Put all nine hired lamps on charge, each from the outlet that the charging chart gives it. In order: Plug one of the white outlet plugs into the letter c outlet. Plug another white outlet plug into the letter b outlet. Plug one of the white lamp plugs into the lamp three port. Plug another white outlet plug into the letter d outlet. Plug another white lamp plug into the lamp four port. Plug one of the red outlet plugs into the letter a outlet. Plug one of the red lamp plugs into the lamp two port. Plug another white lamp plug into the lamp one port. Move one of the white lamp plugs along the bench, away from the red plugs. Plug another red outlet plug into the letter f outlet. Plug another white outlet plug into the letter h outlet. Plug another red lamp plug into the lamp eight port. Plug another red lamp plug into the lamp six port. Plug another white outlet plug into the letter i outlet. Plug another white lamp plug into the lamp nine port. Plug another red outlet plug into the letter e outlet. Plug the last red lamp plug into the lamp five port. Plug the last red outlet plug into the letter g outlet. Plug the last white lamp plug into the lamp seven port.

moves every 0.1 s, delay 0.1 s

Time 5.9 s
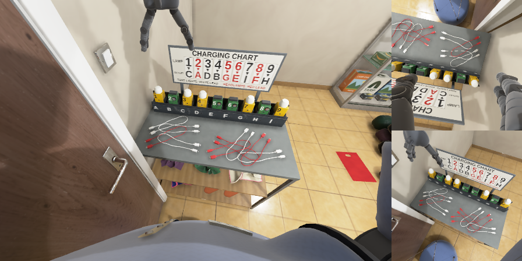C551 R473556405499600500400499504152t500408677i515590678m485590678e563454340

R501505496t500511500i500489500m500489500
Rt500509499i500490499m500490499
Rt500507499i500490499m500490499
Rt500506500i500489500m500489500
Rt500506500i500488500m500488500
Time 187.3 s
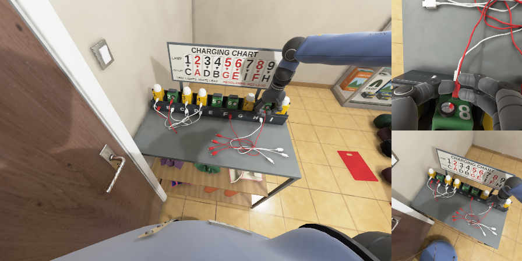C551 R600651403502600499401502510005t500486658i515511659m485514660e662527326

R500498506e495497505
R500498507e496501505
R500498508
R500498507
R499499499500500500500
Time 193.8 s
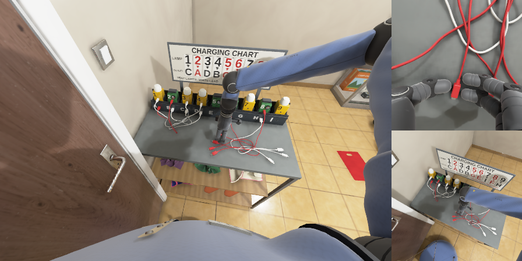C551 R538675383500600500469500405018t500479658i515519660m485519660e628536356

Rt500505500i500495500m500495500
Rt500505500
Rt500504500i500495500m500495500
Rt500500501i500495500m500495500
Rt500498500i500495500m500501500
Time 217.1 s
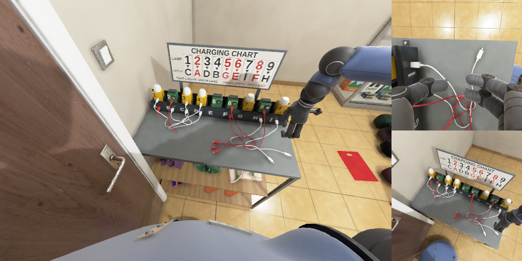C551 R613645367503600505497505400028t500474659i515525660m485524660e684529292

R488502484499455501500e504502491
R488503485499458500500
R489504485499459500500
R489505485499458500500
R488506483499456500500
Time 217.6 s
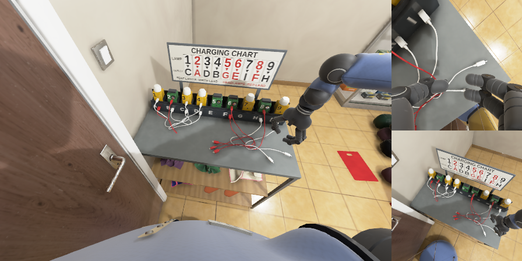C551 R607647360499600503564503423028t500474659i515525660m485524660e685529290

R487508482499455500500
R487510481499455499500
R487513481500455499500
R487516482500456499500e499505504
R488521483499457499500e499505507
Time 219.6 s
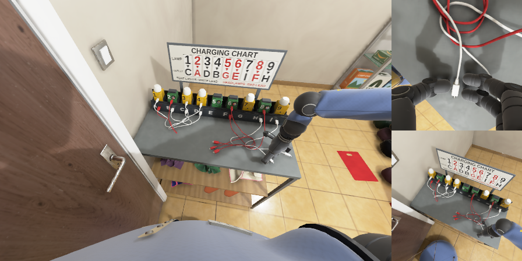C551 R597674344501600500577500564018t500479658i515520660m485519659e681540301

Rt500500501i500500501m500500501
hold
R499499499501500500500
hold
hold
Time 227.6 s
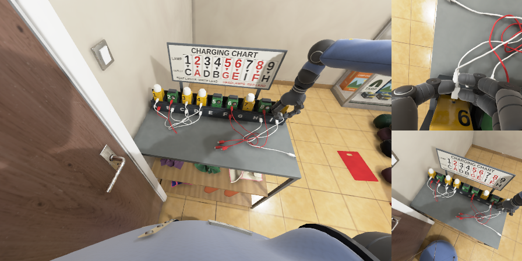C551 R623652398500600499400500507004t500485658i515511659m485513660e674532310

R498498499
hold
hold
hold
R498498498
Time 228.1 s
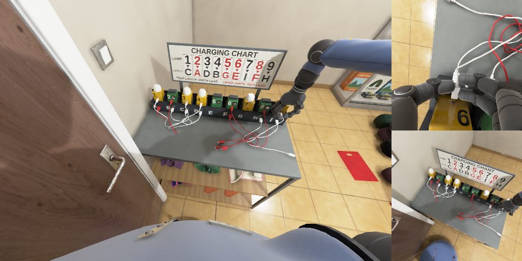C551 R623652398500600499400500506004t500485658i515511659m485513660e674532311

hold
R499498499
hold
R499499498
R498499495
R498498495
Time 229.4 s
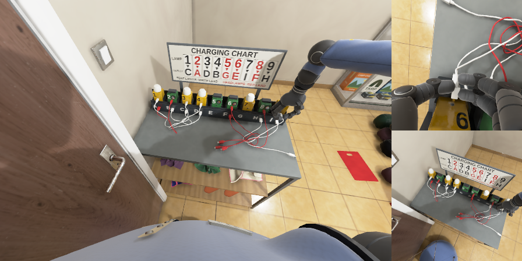C551 R622652397500600499400500506004t500485658i515511659m485513660e675532310

hold
hold
R499499499505499499500
R500500499511498498500
R500500498513498498500
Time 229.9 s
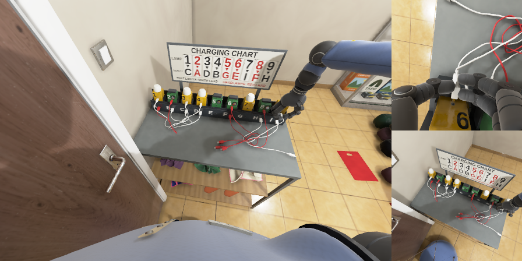C551 R623652397501600503400500505004t500485658i515511659m485513660e676532308

R500500498512499498500
R499500498508500498500
hold
hold
hold
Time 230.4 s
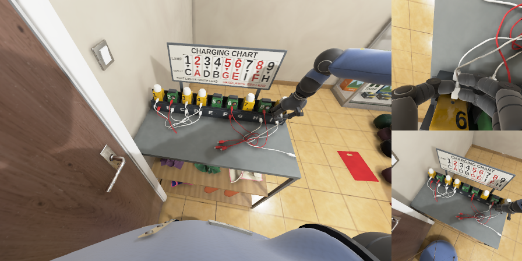C551 R623652397504598517400503505004t500485658i515511659m485513660e680535300

hold
hold
hold
R499497500
R500497502
R500498503
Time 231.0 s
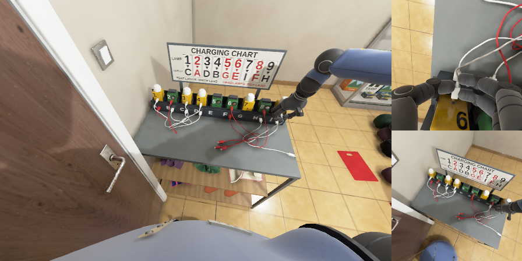C551 R623652397503598517400503505004t500485658i515511659m485513660e681535300

R500499504
R500498504
R500498504
R500498505
R500498506e498499504
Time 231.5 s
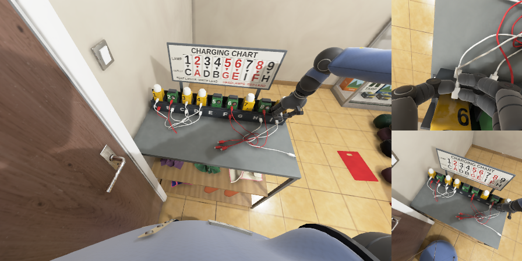C551 R624652399503598517400503504004t500485658i515511659m485513660e680535302

R500498507e497497505
R500498508
R501498507
R499498499
hold
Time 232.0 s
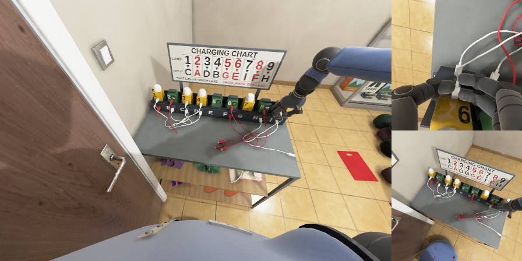C551 R624652401504598517400503504004t500486657i515511659m485513660e680534303

hold
hold
hold
hold
R499497499
R499497498
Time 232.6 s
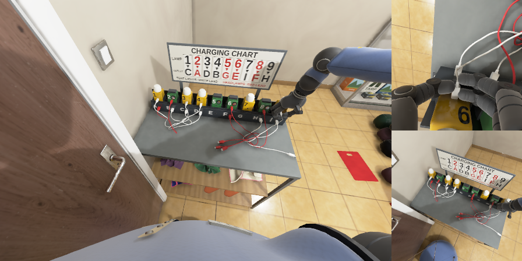C551 R624652401503598517400503505004t500485657i515511659m485513659e679534302

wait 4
R499497498
hold
hold
hold
Rt500512493i500490495m500489494
Rt500502497i500500498m500498497
Rt500491500i500512500m500509500
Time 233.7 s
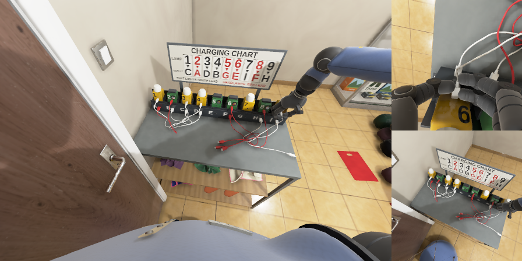C551 R624652400503598517400503505005t500485658i515511659m485514660e679534302

Rt500487501i500515500m500513500
Rt500486502i500515501m500513501
Rt500493501i500508501m500507500
Rt500498500i500503501m500502500
hold
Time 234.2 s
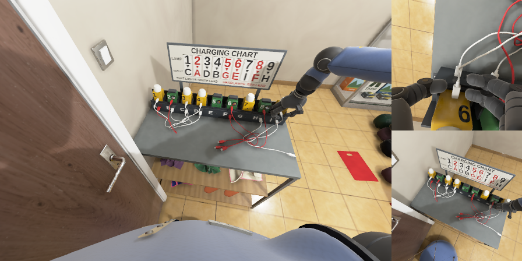C551 R624652400503598517400503505033t500471658i515527660m485527660e680534302

Rt500501500i500499500
Ri500499500
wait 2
R498496493500499500500
R496493482
R491490470500496500500
R485489461499490500500
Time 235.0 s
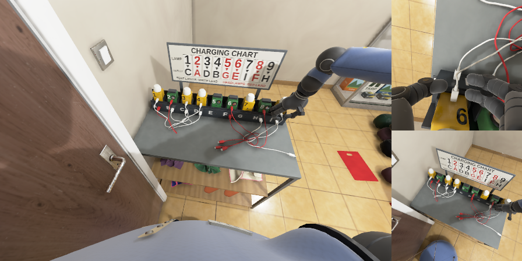C551 R622650393503598518400503502032t500472658i515526660m485527660e682534297

R474491459498483500500e508499483
R461495463497478500500e502497496
R452498467497474500500e497496506
R449500468497472500500
R449500474496470499500
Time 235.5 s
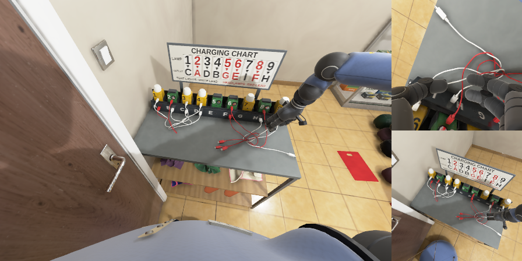C551 R604648376497599515406503466032t500472658i515526660m485527660e683533294

R449500484496466499500
R447501493496463499500e476492541
R447502497496462498500e471489546
R448502500497463498500e467492547
R448503502498463498500e463493547
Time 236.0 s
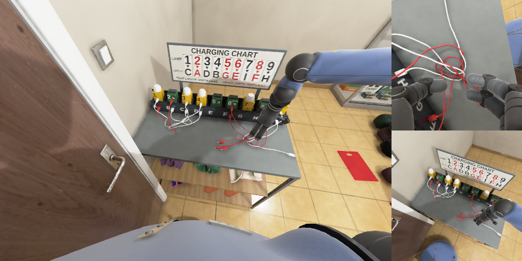C551 R577649370494600506446502416032t500472658i515526660m485527660e672528314

R448505502498464498500
R447507502499465497500
R448513501500468497500e455501545
R452521499500471498500e454507541
R463528497500477498500e464514532
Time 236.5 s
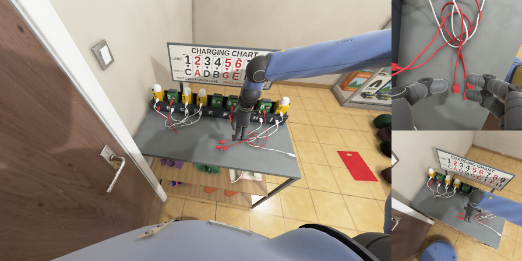C551 R548656371499600500514500401032t500472658i515526660m485527660e643526345

R477531497500484499500e477520521
R488528498501491500500e489520511
R493522498e494518506
R496513499e497511503
R498505499500500500500e502506500
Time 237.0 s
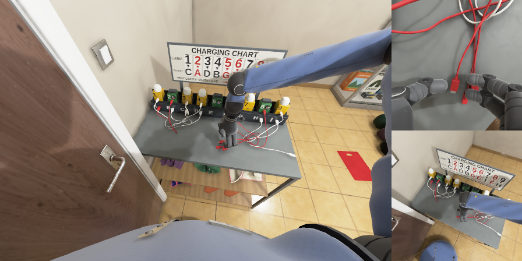C551 R540670370500600500529500404032t500472658i515526660m485527660e633534353

Re502503499
hold
hold
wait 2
R499499500
hold
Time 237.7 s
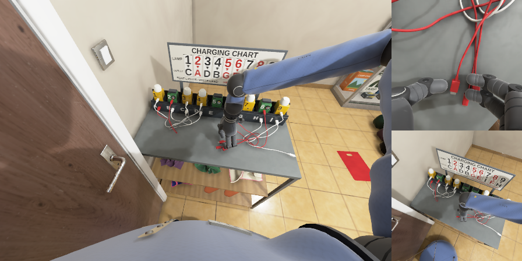C551 R540670370500600500530500405032t500472658i515526660m485527660e634535353

hold
R499499499
hold
R499500499500501500500t500504500i500496500m500496500
R499504499500504500500t500505500i500495500
R498508499500506500500m500496500
R498507499500505500500t500502499i500498499m500498499
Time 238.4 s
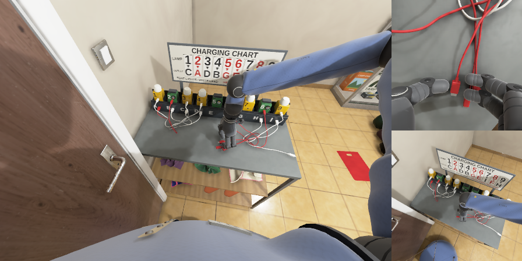C551 R540673370500600500525500403024t500476658i515522660m485523660e633537353

R498504500t500501500i500499500m500498500
R498501503t500501499i500497499m500498499
R498500507t500505497i500494498m500494498
R498500509t500508496i500493497m500493498
R497499510t500499501i500502501m500501501
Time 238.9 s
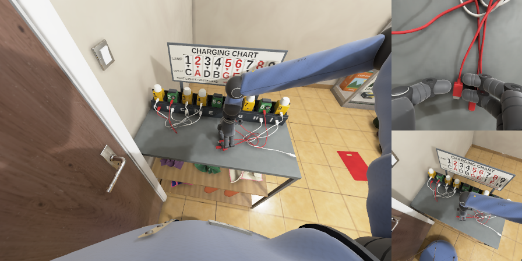C551 R540674373500600500523500403016t500480656i515518658m485519658e633538354

R497499509t500496503m500504502
R498499509t500495503m500505502
R498498509
R498499508
R498501503
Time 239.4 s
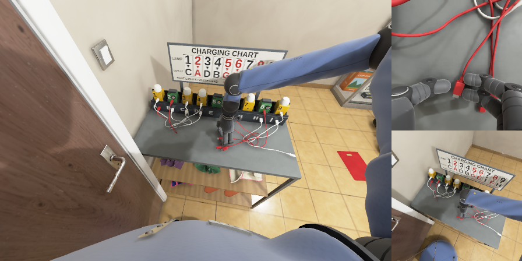C551 R539674378500600500523500403021t500478658i515521660m485521660e631538355

R499503497
hold
hold
hold
hold
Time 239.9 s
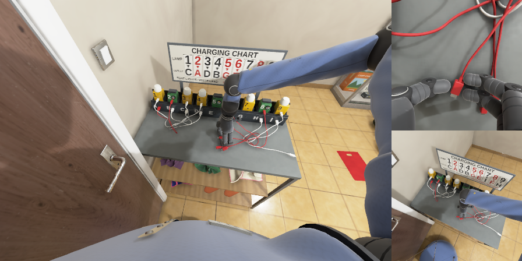C551 R539675378500600500523500403021t500477658i515521660m485521660e631539355

R501500499500504500500i500501501m500500501
R503500499500508500500e505501497
R504500499500510500500
R503500499500510500500
R502500499500506500500t500499501i500502501
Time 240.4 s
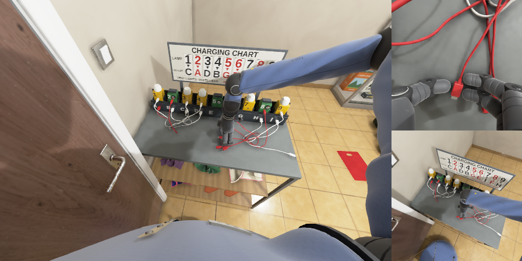C551 R540675378499600500510500400021t500477658i515521660m485521660e632539354

hold
hold
hold
Rt500505500i500496500m500495500
hold
Ri500495500m500495500
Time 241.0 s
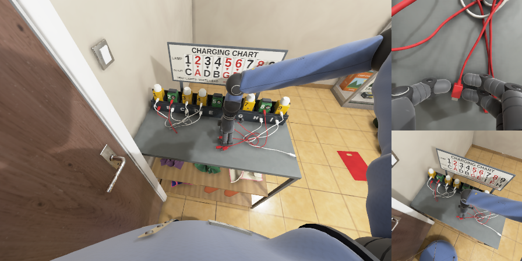C551 R541675378499600500508500400018t500479658i515520660m485519660e633539354

Rt500503500i500495500m500495500
Rt500498500i500496500m500501500
Ri500495500m500501500
Ri500495500
hold
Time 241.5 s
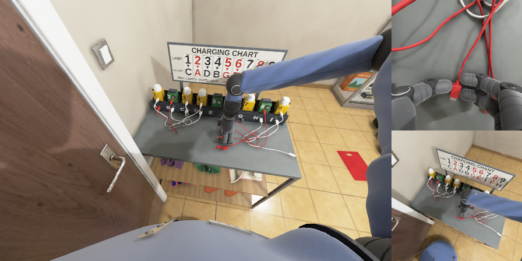C551 R541675378499600500508500400012t500480658i515513660m485517660e633539354

Ri500496500
Rt500503499i500499499m500498499
Rt500510496i500494497m500493497
Rt500515492i500490494m500488494
R498493498500501500500t500515492i500488494m500487494
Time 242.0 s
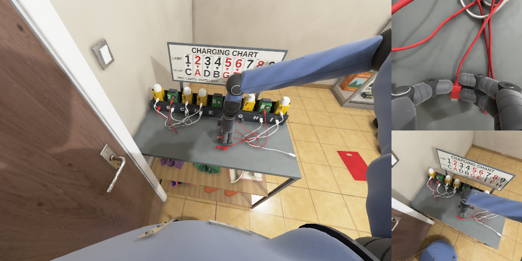C551 R541675378499600500508500400009t500482657i515511659m485516659e633539354

R498482496500503499500t500514492
R495473494500512499500t500513494i500489495m500489495
R491469493500526500500t500511495i500491496m500491496e500486498
R486472497500537500500t500512494i500489495m500489495
R482479502500543499500t500514492i500488493m500487494
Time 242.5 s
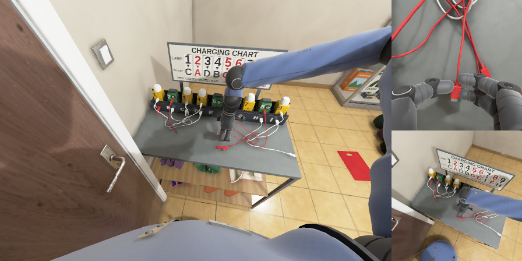C551 R537662376499600500473500404008t500483657i515511660m485515660e632533353

R480487511499545499500t500515492i500487493e485503510
R482492523499545500500e484504510
R485495531499545500500m500486493e486502509
R488498533500545500500e483494509
R492501532500544500500e484498508
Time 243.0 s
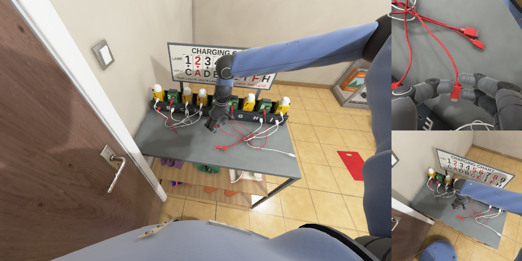C551 R529659387500600499414499449007t500484657i515511660m485515660e625534358

R495505531500542500500e491509506
R500510530500536501500e495515504
R503512530501525501500e497516503
R504511526501514500500
R503507521
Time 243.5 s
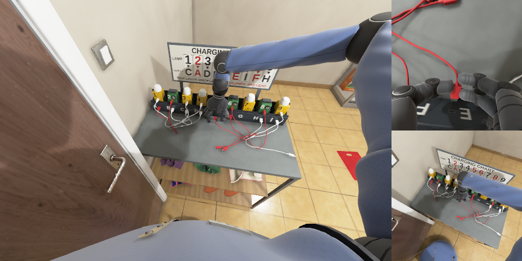C551 R529664404499600498401499510007t500484657i515511660m485515660e620537361

R501503514502501500500
Rt500514493m500487494
R500499499t500510495i500490495m500490495
hold
hold
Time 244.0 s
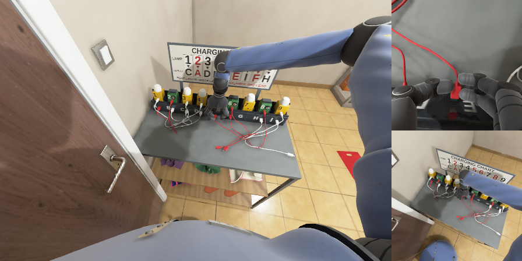C551 R530666409498600500401499513008t500483658i515511660m485515660e619539362

hold
R499499500502499500500
R499499500503499501500
R500499500504498502500
R500499500505498502500
R499500499505498502500
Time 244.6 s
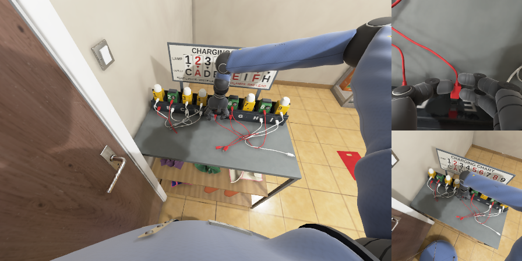C551 R530666409497600504401497511008t500483658i515511660m485515660e621539360

R499500500505498502500
R500499502
R500499504
R499499505
R499499504
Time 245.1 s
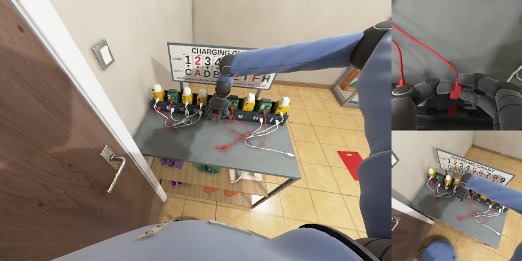C551 R531667411494599510401494508008t500483658i515511660m485515660e624540359

R500498505t500512494i500489494m500488495
R501498506t500514493i500488493m500487494
R501499508t500515491i500486492m500486493
R501499509
R501499509e498498501
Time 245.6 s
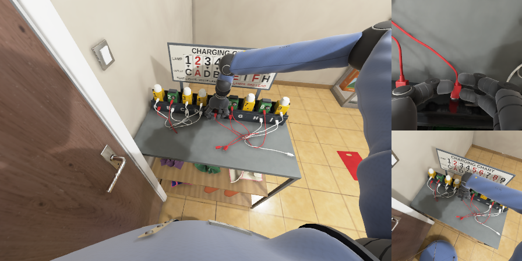C551 R531667413494599510400494508007t500484658i515511660m485516660e624540359

R501498508
R499499499
R499499499
hold
hold
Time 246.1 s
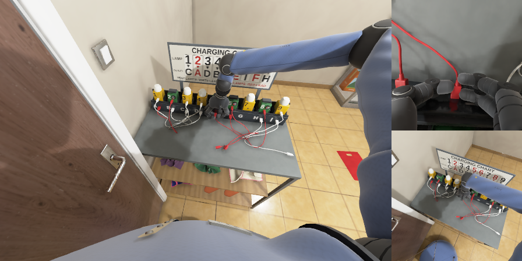C551 R531667413494599510401494508007t500484657i515511660m485515660e623539359

hold
hold
R499498499
hold
Rt500514492i500488493m500487493
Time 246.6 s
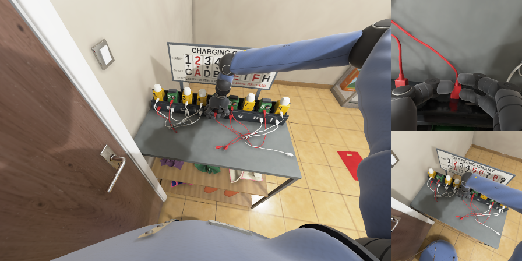C551 R531666413494599510401494508007t500484657i515511660m485515660e624539359

Rt500511495i500490495m500490495
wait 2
Rt500509495i500492495m500491495
Rt500502498i500501498m500498498
Rt500494501i500510499m500506499
Rt500491502i500513500m500509500
Rt500490502i500512500m500509500
Rt500495500i500506500m500505500
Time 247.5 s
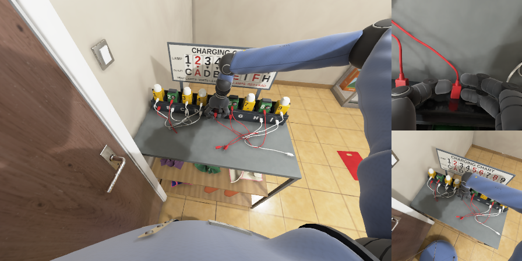C551 R531666413494599510401494508022t500477659i515521660m485522660e623539359

Ri500502500m500501500
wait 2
Rt500501500
R499495493
R497489484
R495480476500492499500
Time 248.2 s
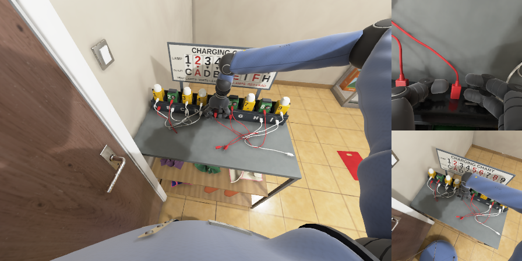C551 R531666412494599509401494508028t500474659i515525660m485525660e624539359

R494471470499479499500
R494468466499469498500
R494473464498462498500
R494481464498458497500e500480497
R495488463498456497500e499483498
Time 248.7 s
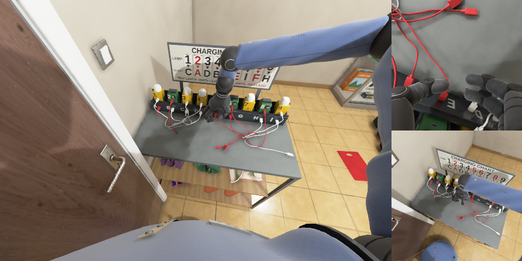C551 R528653396493600506406496467028t500474659i515525660m485525660e628530356

R495493462498456497500e498486499
R496496462498456497500e494489501
R500499463499456497500e496490500
R505503464500456497500e501492498
R507512468500458497500
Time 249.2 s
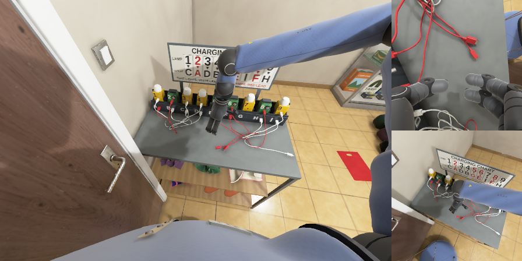C551 R527650376496600500460499408028t500474659i515525660m485525660e626522355

R506525475500461497500
R503532481500466498500
R501533484500474499500e496519506
R500527486501484500500e498517504
R500520488e500515502
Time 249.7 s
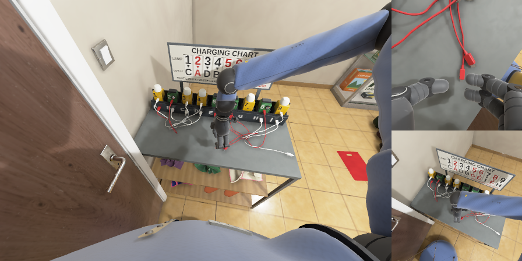C551 R529663364500600500527500404028t500474659i515525660m485525660e623527358

R500512492
hold
R499500499
hold
hold
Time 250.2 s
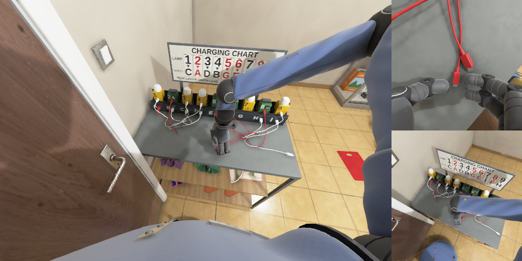C551 R530670361500600501532501405028t500474659i515525660m485525660e623531359

R496505499500499499500
R493511499499499499500
R493511499
R496508500
R498504505500502500500
